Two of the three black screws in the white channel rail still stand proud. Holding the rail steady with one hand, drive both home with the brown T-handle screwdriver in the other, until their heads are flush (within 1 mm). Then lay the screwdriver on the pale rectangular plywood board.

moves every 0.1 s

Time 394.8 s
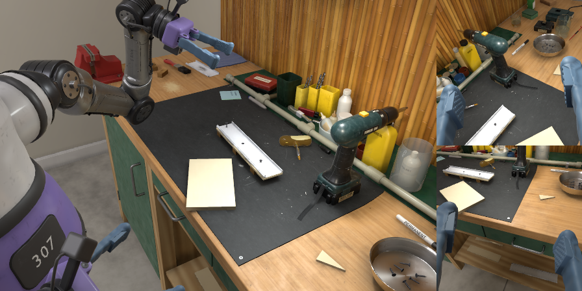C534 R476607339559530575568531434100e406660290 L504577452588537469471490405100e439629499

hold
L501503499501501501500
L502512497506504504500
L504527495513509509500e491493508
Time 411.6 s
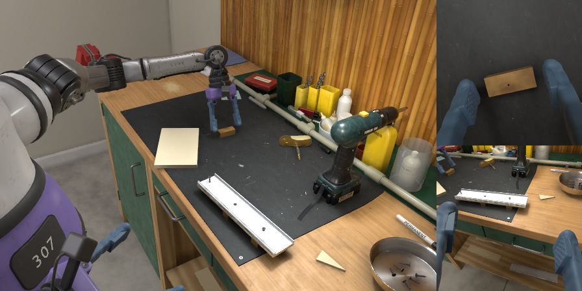C534 R476607340559530575568531434100e406660290 L507659512515594469410500456068e420613511

L500514500
L500508500
hold
hold
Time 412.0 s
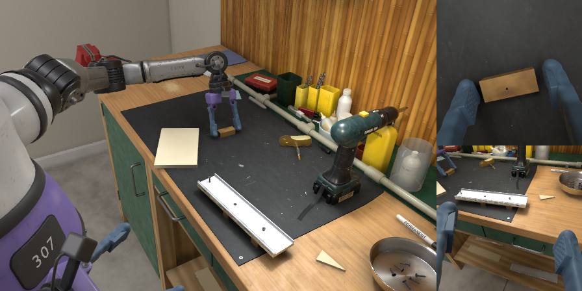C534 R476607339559530575568531434100e406660290 L507662512515594469410500456068e420614511

hold
L500500500500500500460
L500500500500500500460
L500500500500500500460
L500500500500500500460
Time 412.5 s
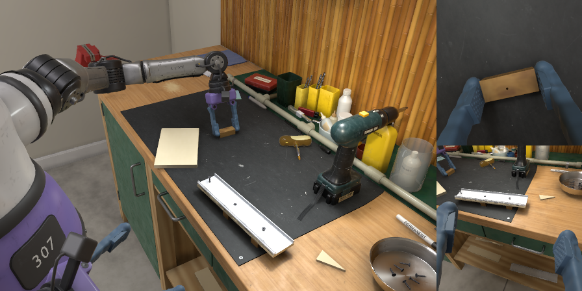C534 R476607339559530575568531434100e406660290 L507662512515594470410500456053e420614511

L500500500500500500490
L500500500500500500490
L500497500500500500490
L500492500
L499487497
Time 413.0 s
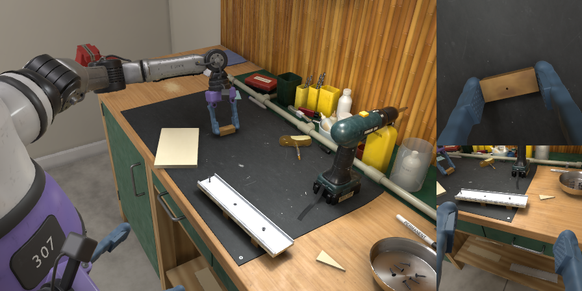C534 R476607340559530575568531434100e406660290 L506660512515594470410500456053e420613511

L497482491
L494482482500499500500
L491486471500497500500
L488490461500497500500
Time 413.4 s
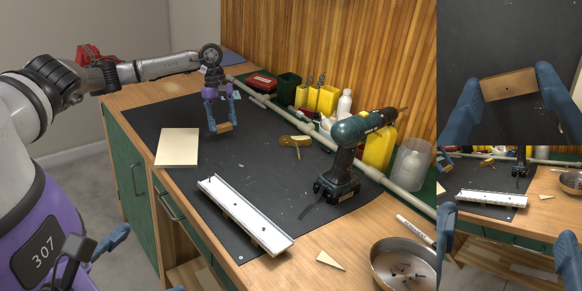C534 R476607340559530575568531434100e406660290 L503653502517594471412501453053e417615511

L486493455500497500500
L485496452499496501500
L485496452499496501500
L485496452499497500500
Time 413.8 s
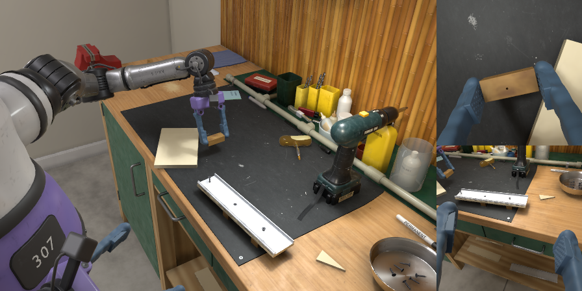C534 R476607340559530575568531434100e406660290 L497651481518594472415501448053e411619509

L485497451499497500500
L485497452499497500500
L485498453499496500500
L487503458499497500500
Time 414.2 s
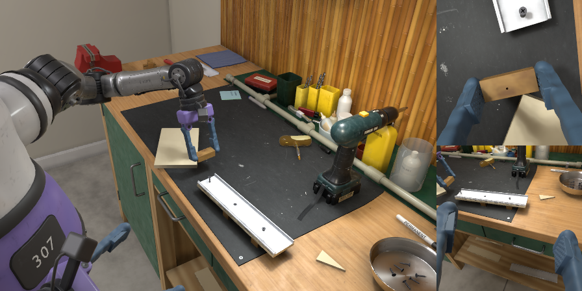C534 R476607339559530575568531434100e406660290 L490650461520594473418501443053e409621508

L490509467499498500500e502498501
L494516478
L497522489499499500500
L499522497
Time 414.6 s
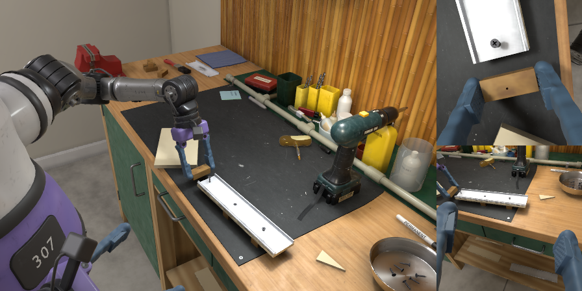C534 R476607339559530575568531434100e406660290 L487657453520594473419501442053e409621508

L500518500
L500512500
L500507500
L500503500
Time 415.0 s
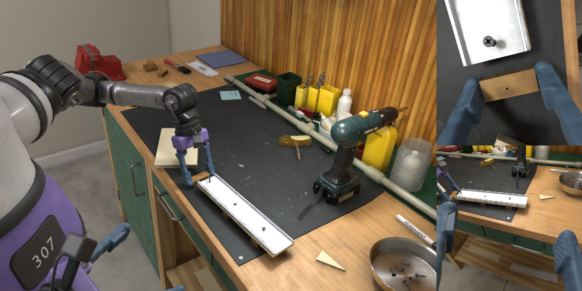C534 R476607339559530575568531434100e406660290 L488662453520594473419501442053e408623507

hold
hold
L500501500500500500525
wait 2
L500500500
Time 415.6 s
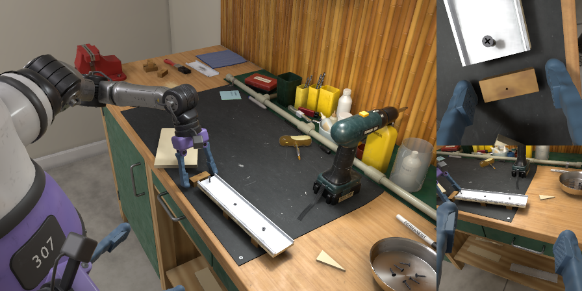C534 R476607339559530575568531434100e406660290 L488662453520594473419501442078e407623507

hold
hold
L500497500
L500490500
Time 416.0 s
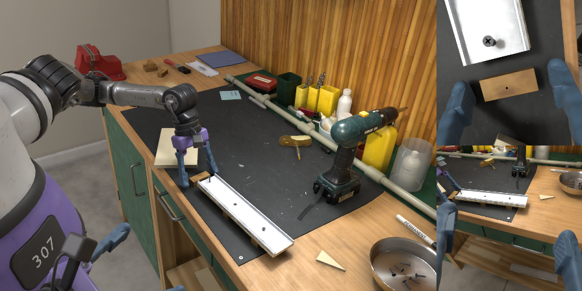C534 R476607340559530575568531434100e406660290 L487661453520594473419501442078e407623507

L502482498
L504475495
L510474487
L518479476
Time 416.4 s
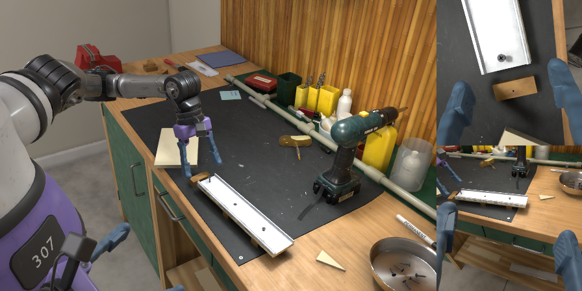C534 R476607340559530575568531434100e406660290 L491651448521594473419501442078e414620509

L523487469500501501500
L524495468
L520500474499500500500
L514503484499499500500e524478499
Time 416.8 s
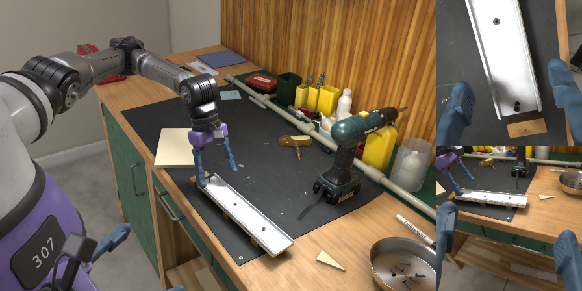C534 R476607339559530575568531434100e406660290 L500649436519594473418500442078e436599512

L508503490e511509495
L504502494e504511497
hold
hold
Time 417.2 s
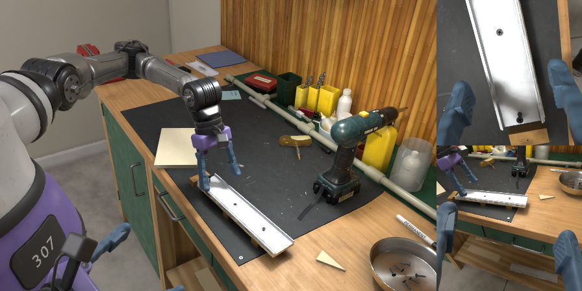C534 R476607339559530575568531434100e406660290 L501650434519594472419500442078e439601511

hold
L500507500
L501514500500501499500
L501519500
